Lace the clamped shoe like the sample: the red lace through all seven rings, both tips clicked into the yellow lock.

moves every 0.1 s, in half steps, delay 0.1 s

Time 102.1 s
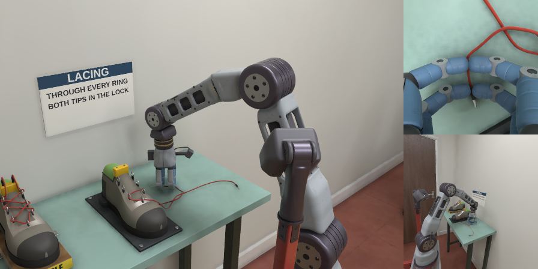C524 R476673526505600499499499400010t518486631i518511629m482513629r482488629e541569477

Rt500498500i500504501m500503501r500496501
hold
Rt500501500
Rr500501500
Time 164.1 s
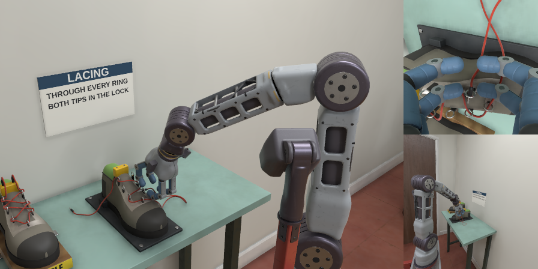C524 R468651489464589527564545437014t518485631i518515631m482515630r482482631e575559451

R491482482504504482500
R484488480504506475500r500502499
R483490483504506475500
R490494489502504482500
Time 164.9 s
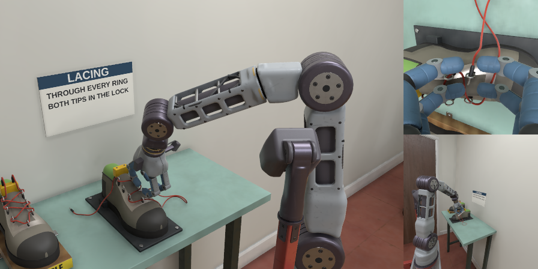C524 R465647484481593530568535436014t518485631i518515631m482515630r482485630e566560452

R496504501507514483500
R492506501509520478500
R494506502511520477500
R495508504507514485500
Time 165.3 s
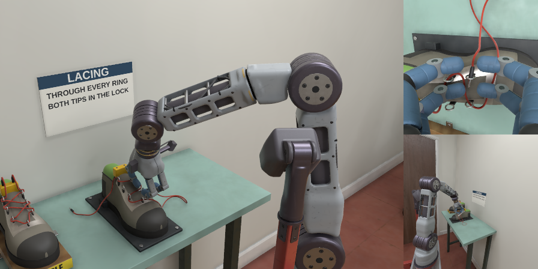C524 R465648485495593536565530430014t518485631i518515631m482515630r482485630e556561453

R498510505504508492500
hold
R500506500
hold
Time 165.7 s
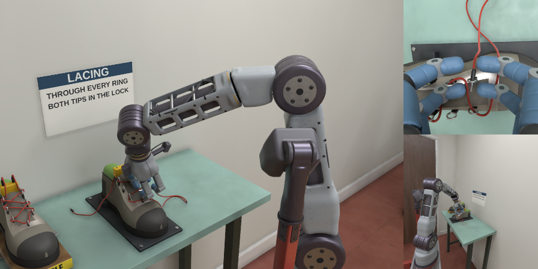C524 R465649485502592539563528428014t518485631i518515631m482515630r482485630e553562453

Rm500500501
Rt500502500i500498500m500499501r500501501
Rt500505500i500495500m500495500r500505500
Ri500495500m500495500
Rt500504500i500495500m500495500r500505500
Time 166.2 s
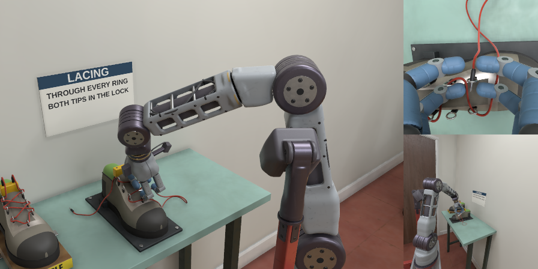C524 R465649485502592539563529428008t518488631i518512631m482513631r482487631e553562453

Rt500504500i500495500m500495500r500505500
Ri500495500m500494500r500505500
Rt500504500i500495500r500505500
Rt500504500i500495500m500494499r500505500
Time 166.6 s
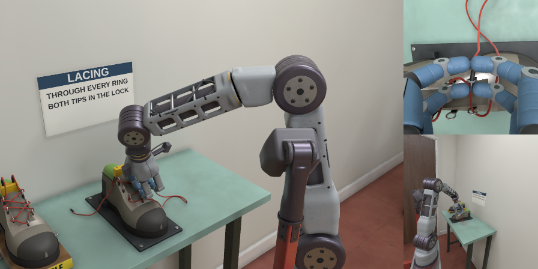C524 R465649485502592539563529428000t518493631i518507631m482509632r482491631e553562453

Rt500505499i500494499m500498498r500503499
Rt500505499r500501499
Rt500502498i500497497m500497498r500502498
Rt500505495i500490493m500491495r500508495
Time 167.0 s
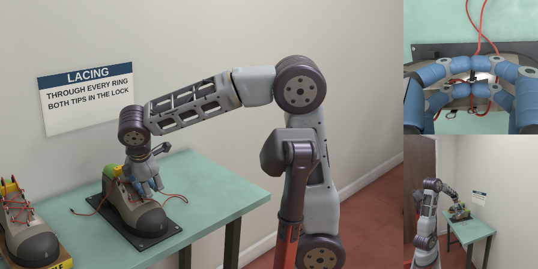C524 R465649485502592539563529428000t518494633i518506633m482508631r482492631e553562453

R500502500498498501500t500511491i500482487m500483489r500517489
R501504502488486508500t500516487i500475480m500476482r500523483
R501506502474474518500t500517487i500475479m500474480r500524481
R501506502468466524500
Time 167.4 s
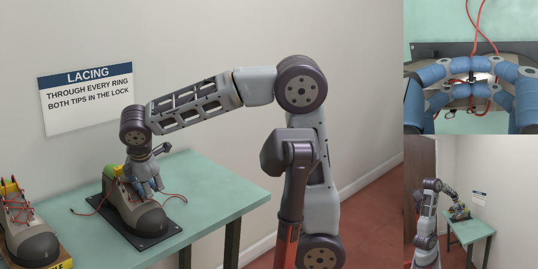C524 R465650485496594534567527431000t518495631i518505631m482507631r482493630e558561453

R501506502466468523500
R495504498462488513500
R491502493460508499500r500525481
R487500488473522490500
